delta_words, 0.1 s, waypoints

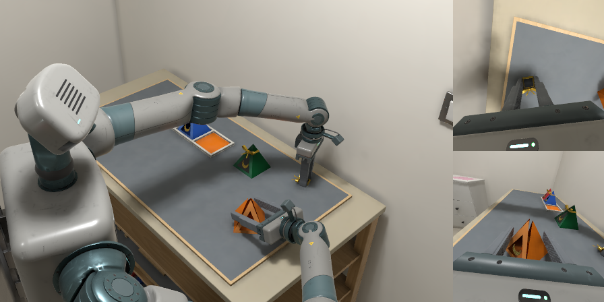R 77 1058 1088, -62 31 72, 76 0 65, 80. L 272 1094 1264, 0 100 0, -45 0 -89, 31. Base. Camera 1115, 1 61 79, 100 -2 0

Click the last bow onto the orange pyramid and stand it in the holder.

R right 0 tipaway 0 L left 1 up 5 tipaway 0 close 3 B500500500
